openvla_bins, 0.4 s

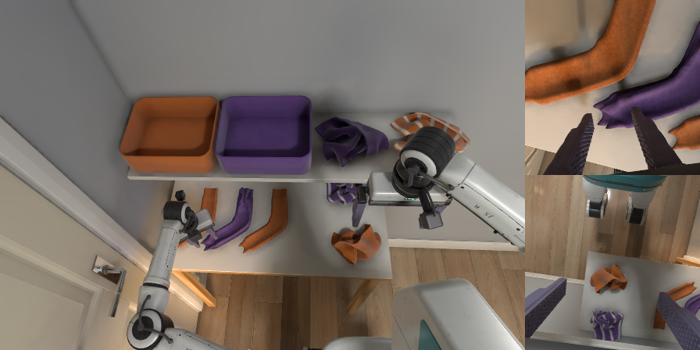R 269 98 755, 8 51 86, -99 -1 10, 128. L -191 217 1196, 17 45 88, 90 -44 5, 54. Base. Camera 1923, -8 -51 -86

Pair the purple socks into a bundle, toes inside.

128 128 128 128 128 128 255 128 130 132 121 120 117 107 128 128 128
